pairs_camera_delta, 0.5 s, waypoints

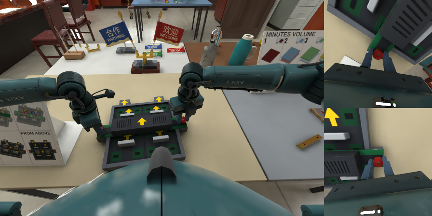R 86 46 523, 0 66 75, 94 -25 22, 26. L -240 81 493, 0 67 74, 47 66 -59, 29. Base. Head 0 49. Camera 476, 0 -66 -75

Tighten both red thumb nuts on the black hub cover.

R: rotation rx=+0.0 ry=+23.1 rz=+26.2 grip=-26 | L: position x=-1 y=+0 z=+0 rotation rx=+0.1 ry=+38.8 rz=+43.1 grip=-29 | base forward=+0 left=+0 turn_left=+0.0
